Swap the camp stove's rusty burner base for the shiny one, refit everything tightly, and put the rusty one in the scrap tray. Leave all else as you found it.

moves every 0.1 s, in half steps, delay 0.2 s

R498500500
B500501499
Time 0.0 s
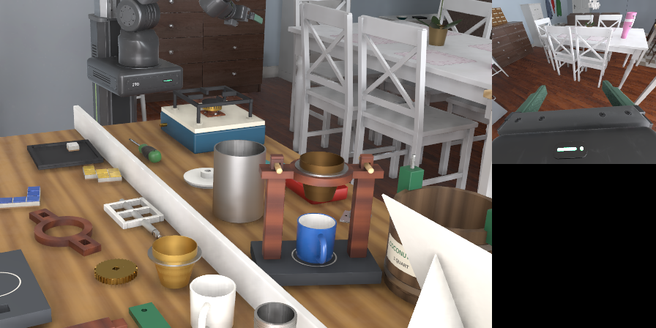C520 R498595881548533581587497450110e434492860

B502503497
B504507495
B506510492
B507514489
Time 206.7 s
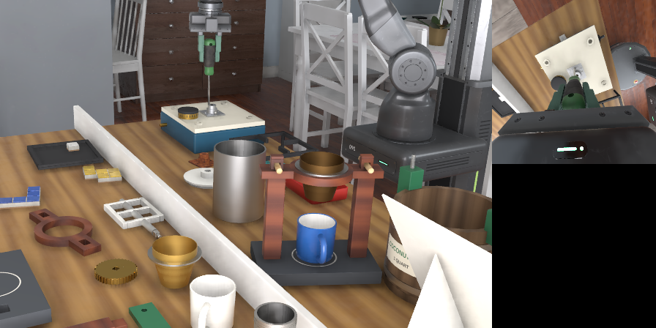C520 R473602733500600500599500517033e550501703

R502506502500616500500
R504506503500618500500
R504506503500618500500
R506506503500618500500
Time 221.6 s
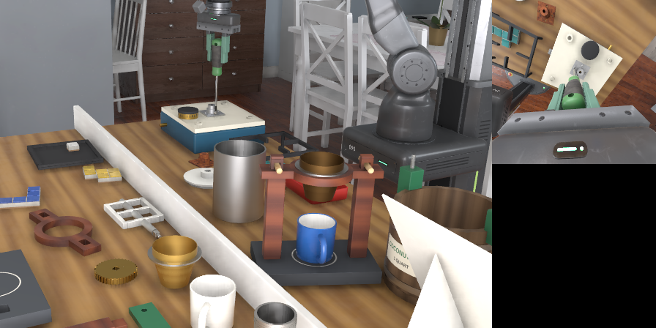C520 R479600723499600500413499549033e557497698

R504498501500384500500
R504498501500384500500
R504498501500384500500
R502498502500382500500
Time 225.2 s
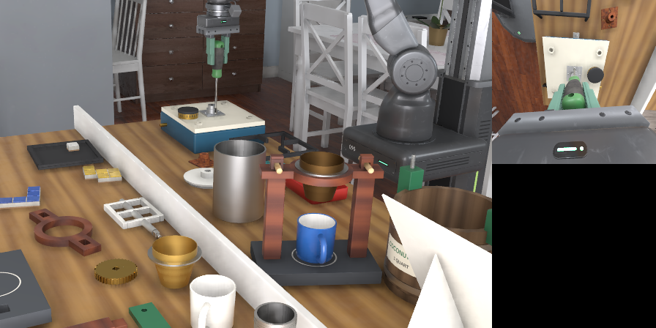C520 R479602723500600500414500449033e556498699

R502504500498618500500
R501504496500620500500
R502504498500620500500
R500504498500618500500
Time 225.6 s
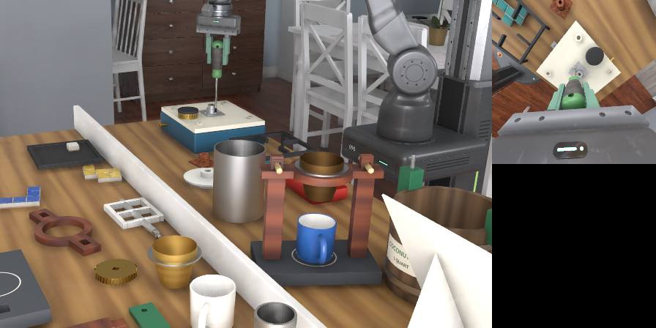C520 R479602723500600500406500533033e556497699

R502504502498618500500
R502502498500610500500
R502494500500572500500
R504488501500520500500
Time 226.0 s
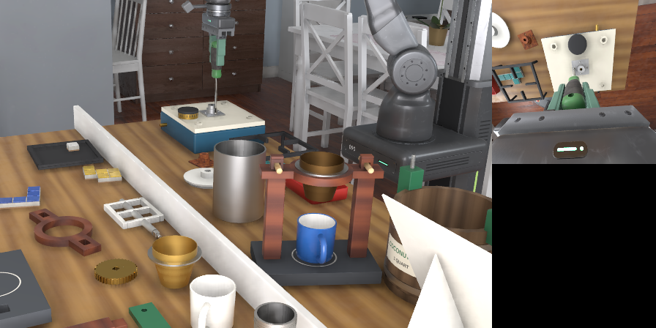C520 R478602723500600500454500589033e556498699

R504488499500458500500
R504494499500408500500
R502498498500388498500
R504498501500384500500
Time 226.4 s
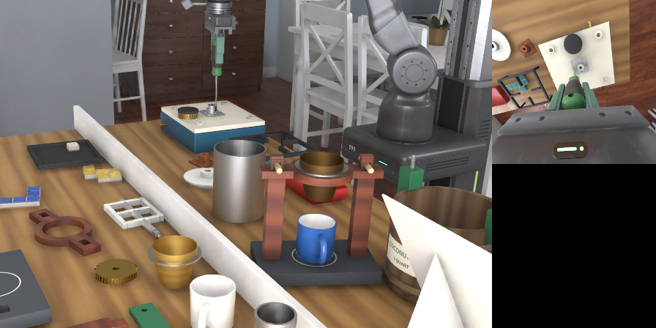C520 R479601723499600500461500592033e556497699

R504498499500384500500
R504496501500384500500
R504498501500384500500
R504498501500384500500
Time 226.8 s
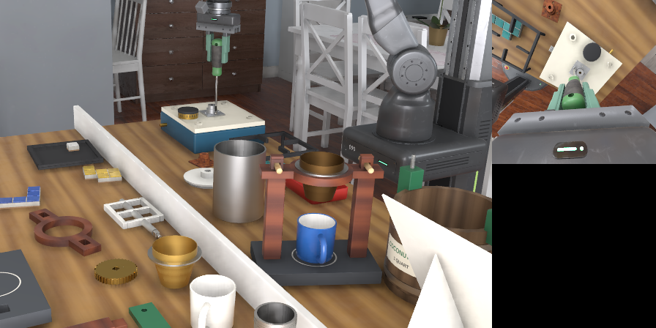C520 R479601723500600500405500530033e556497699

R502498500500384500500
R502498500500384500500
R502498500500384500500
R502498500500382500500
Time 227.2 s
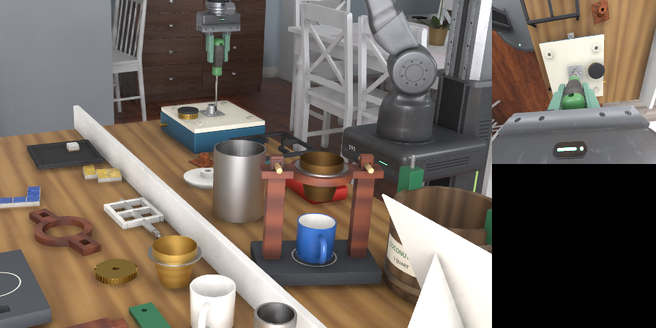C520 R479601724500600500416500446033e556497699

R502498498502382500500
R502498498502384500500
R502498500500384500500
R502498500500384500500
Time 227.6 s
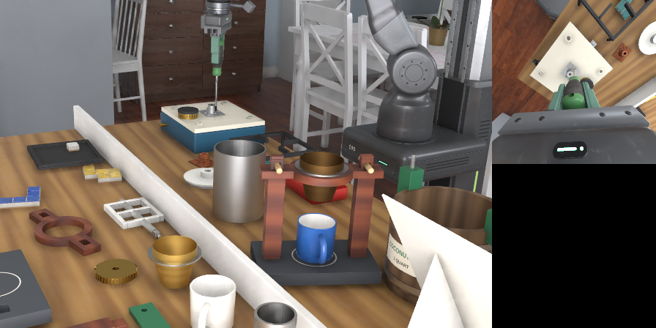C520 R479601724500600500487500401033e556497699

R502498500500384500500
R500496498500384500500
R500498498500384500500
R500498498500382500500
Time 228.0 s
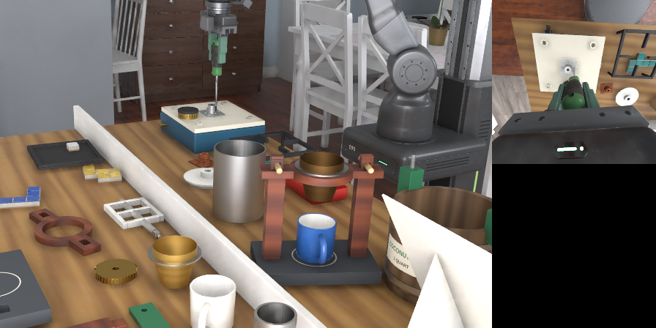C520 R479601724500600500568500426033e556497699

R500498498500382500500
R500498498500392500500
R500506498500432500500
R502514498
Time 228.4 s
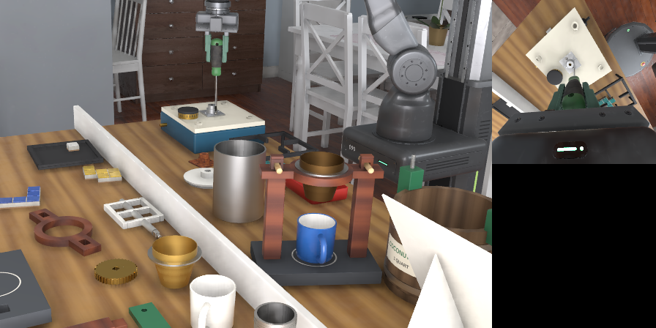C520 R478601724500600500600500494033e556497699

R506510499500496502500
R506504499
hold
hold
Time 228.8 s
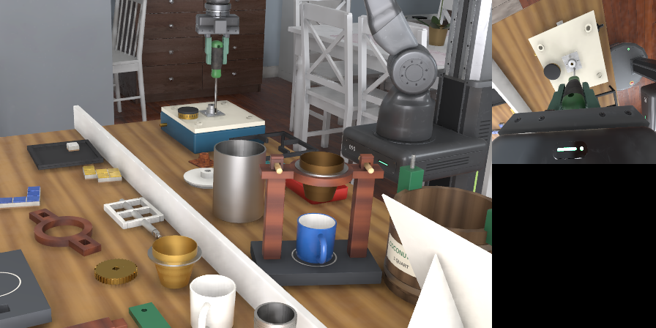C520 R478602724500600500597500524033e555498699

R500504500500550498500
R504504499500598500500
R504504501500616500500
R504504501500618500500
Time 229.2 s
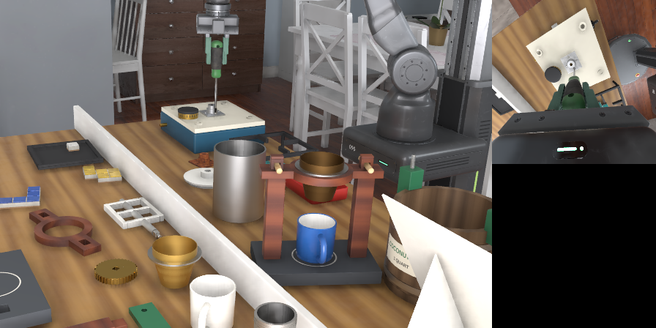C520 R478602724500600500600500501033e555498699

R504504499500620500500
R504504499500620500500
R504504499500618500500
R504504499500618500500
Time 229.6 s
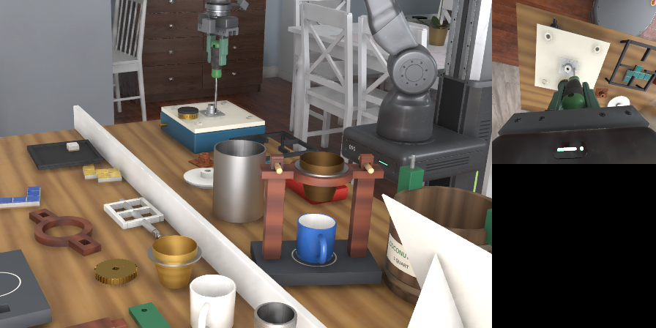C520 R479602724499600500565501424033e555498699

R504504499500618500500
R504504499500620500500
R504504499500620500500
R504504499500618500500
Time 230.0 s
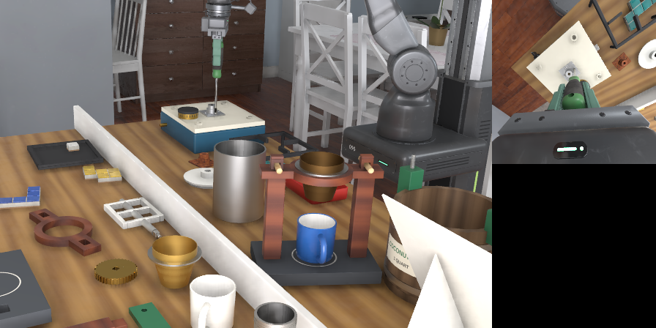C520 R479602724500600500495500400033e556498699

R502504498500618500500
R502504498500620500500
R502504498500620500500
R502504498500618500500
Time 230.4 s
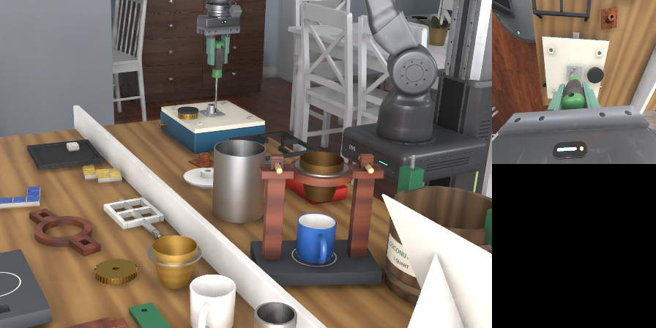C520 R479602723500600500414500449033e556497699

R502504498500618500500
R502504498500620500500
R502504498500620500500
R502504498500618500500
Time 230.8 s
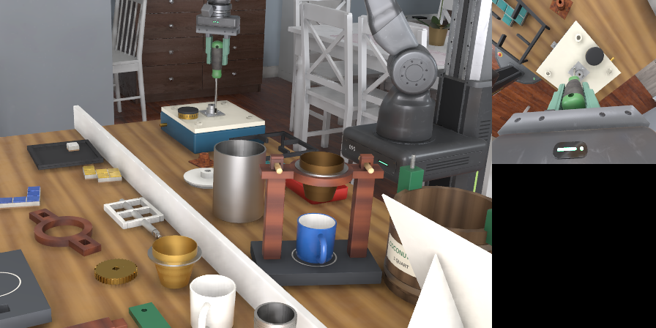C520 R479602723500600500406500533033e556498699

R502504498500618500500
R502502498500612500500
R502496498500572500500
R504488499500518500500
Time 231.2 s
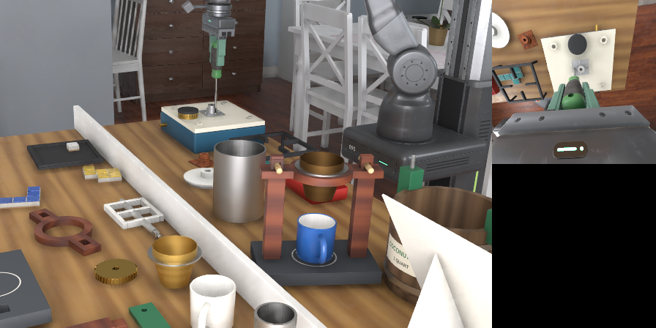C520 R478602723499600500464500593033e556498699

R504486501500456500500
R504492501500410500500
R502498498500390498500
R502498498500384498500
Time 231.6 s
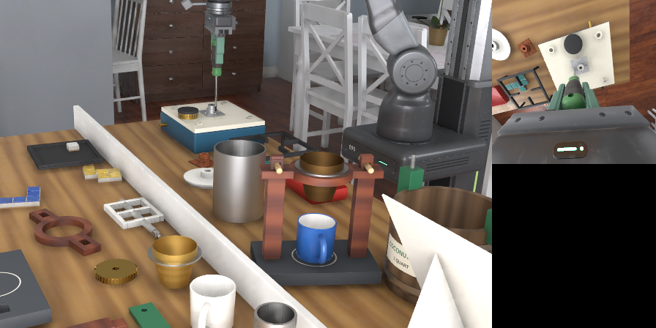C520 R479601723499600500460500592033e556497699

R504498499500384500500
R504498501500384500500
R504498501500384500500
R504498501500384500500
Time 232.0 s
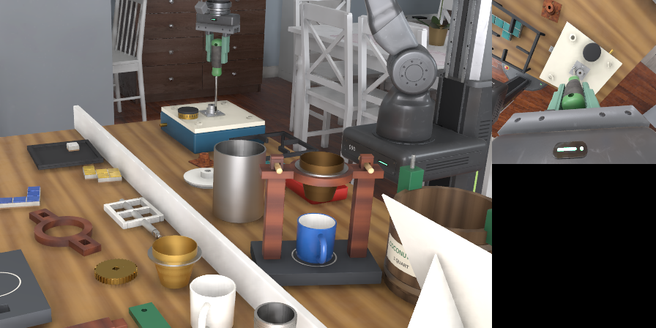C520 R479601723500600500405500530033e556497699

R504498501500382500500
R504498501500382500500
R504498501500384500500
R502498500500384500500
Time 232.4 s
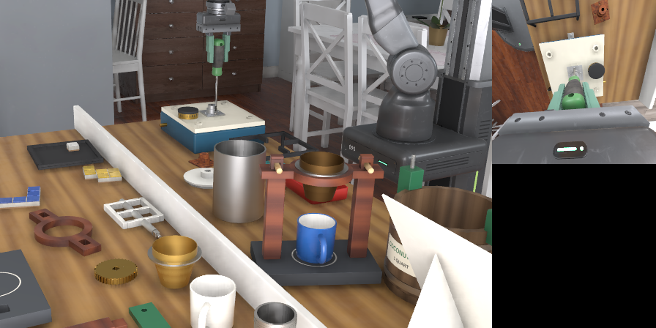C520 R479601723500600500416500446033e556497699

R502498500500384500500
R502498502500384500500
R502498498502384500500
R501498496502384500500
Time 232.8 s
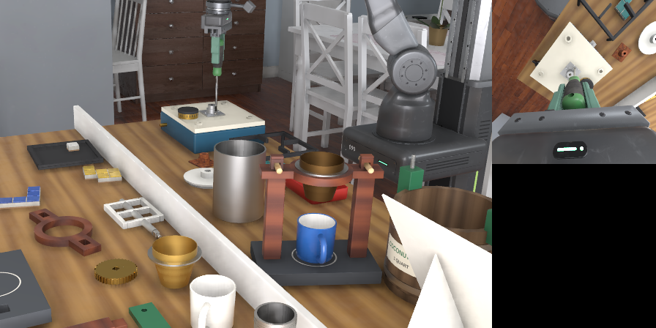C520 R479601724500600500487500401033e556497699

R500498498500382500500
R502498500500382500500
R500498500500384500500
R500496498500384500500
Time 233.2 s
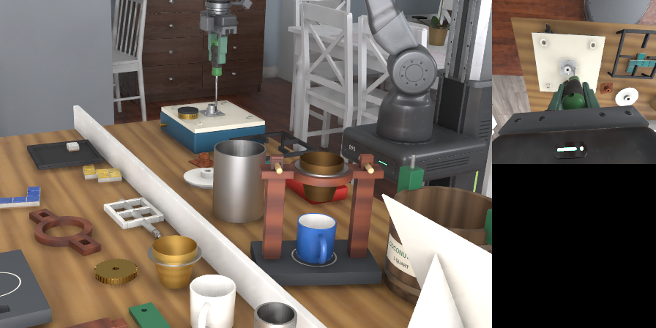C520 R479601724500600500568500427033e556497699

R500498498500384500500
R500500498500392500500
R500506498500432500500
R504512499500474502500
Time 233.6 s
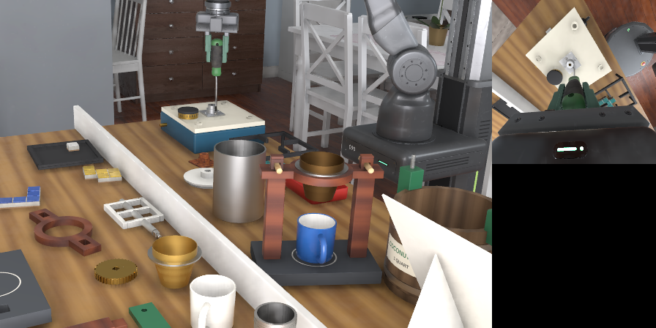C520 R478601724500600500600500504033e556497699

R506510501
hold
hold
R501504496502502498500
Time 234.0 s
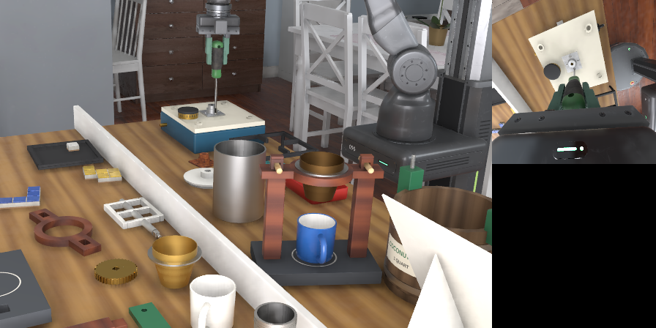C520 R478602724499600499597501525033e555498699

hold
R502504498
R504504499500508500500
R504504501500548500500
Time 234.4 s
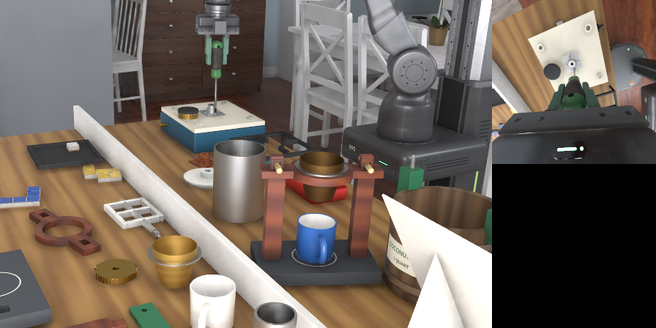C520 R478602723500600500597500524033e555498699

R504504501500594500500
R504504503498614500500
R504504501500618500500
R504504499500620500500
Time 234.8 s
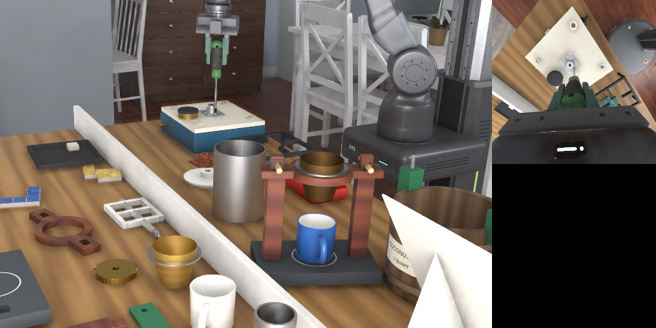C520 R478602724499600500598501479033e555498699

R504504499500620500500
R504504499500618500500
R504504499500618500500
R504504499500618500500
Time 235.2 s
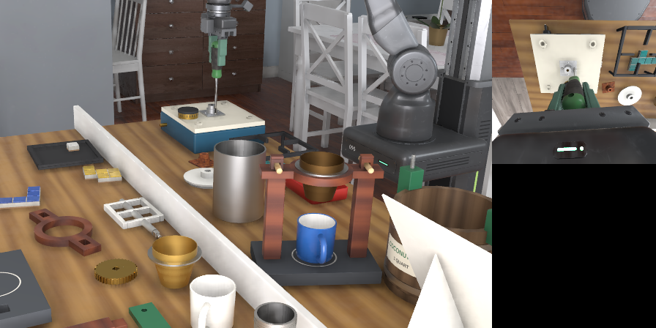C520 R479602724499600500547500412033e556498699

R504504499500620500500
R503504496500620500500
R503504496500618500500
R502504500498618500500
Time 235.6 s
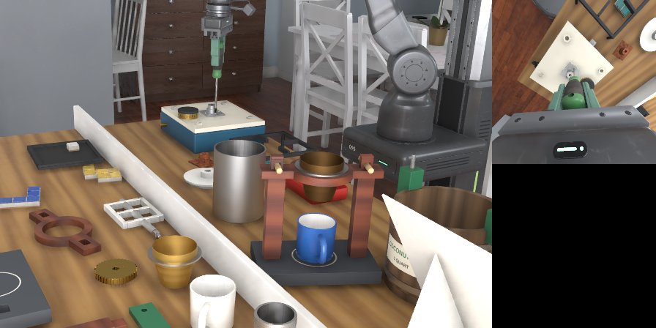C520 R479602723499600500463500407033e556497699

R502504500498620500500
R502504498500620500500
R503504496502618500500
R502504498500618500500
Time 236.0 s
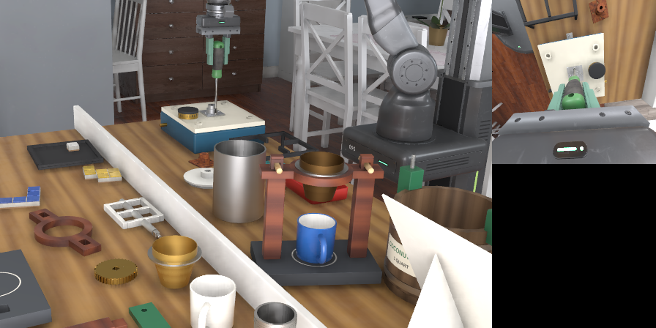C520 R479602723500600500409500459033e555498699

R500504498500620500500
R502504498500620500500
R502504500500618500500
R500504500500618500500
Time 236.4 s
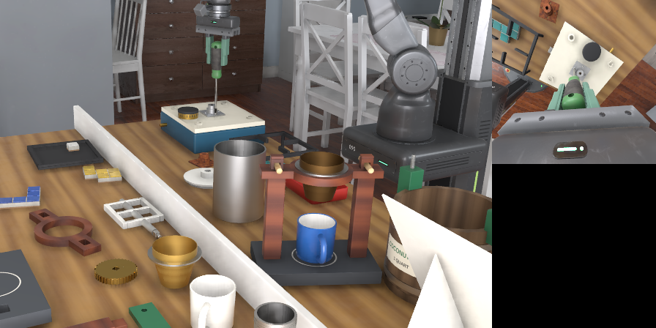C520 R479602723500600500415500553033e555498699

R502502500500612500500
R503496496502570500500
R504488501500518500500
R504486499500458500500
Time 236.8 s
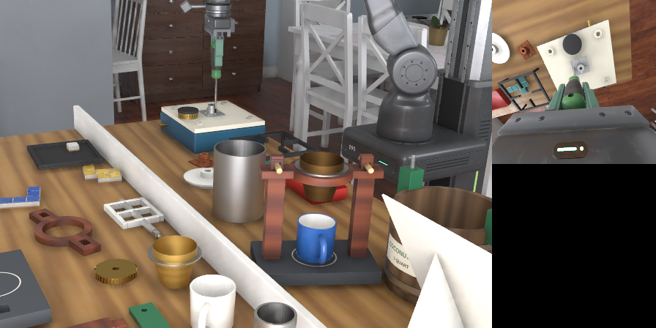C520 R478602723500600500479500598033e555498699

R504492499500410500500
R504498499500388500500
R506498501500384500500
R506498501500384500500
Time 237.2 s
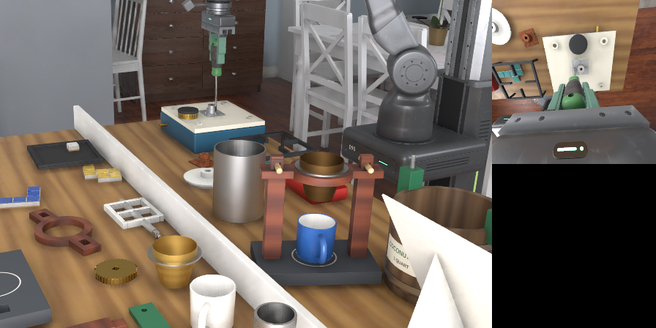C520 R479601723500600500442500581033e556497699

R504498501500384500500
R504498501500384500500
R504498501500384500500
R502498500500384500500
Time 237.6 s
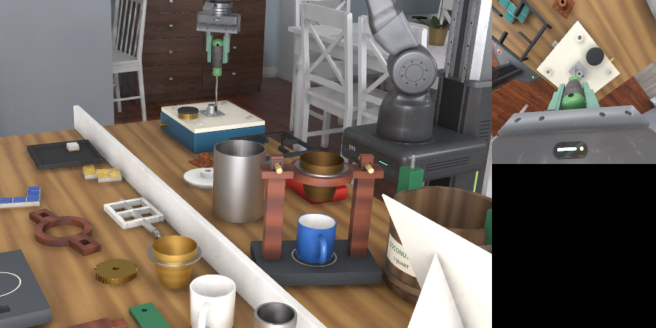C520 R479601723500600500400500508033e556497699

R502498498502384500500
R502498498502384500500
R502498500500382500500
R502498502500382500500
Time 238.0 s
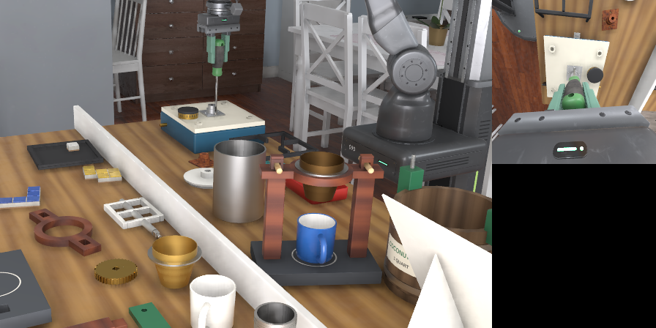C520 R479601724500600500422500437033e557497699

R502498502500384500500
R502498498502384500500
R503498496502384500500
R502498500500384500500
